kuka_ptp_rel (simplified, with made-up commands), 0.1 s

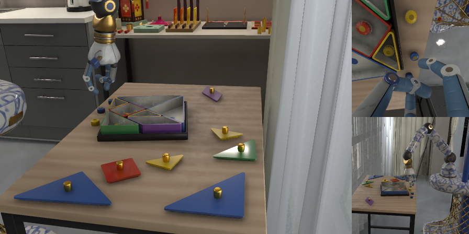R joints 3 37 38 110 -19 47 -112, 408 215 81, -16 7 -99, -90 39 17, 34, tips 0 26 109, 21 12 147, -21 12 146. Torso joints 487. Base. Camera 830 -704 409, -20 90 -40, 98 20 -3

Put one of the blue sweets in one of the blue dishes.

PTP_REL {A1 -0.68, A2 -0.41, A3 -0.78, A4 1.12, A5 0.55, A6 -1.49, A7 2.89}
GRIP(34.0)
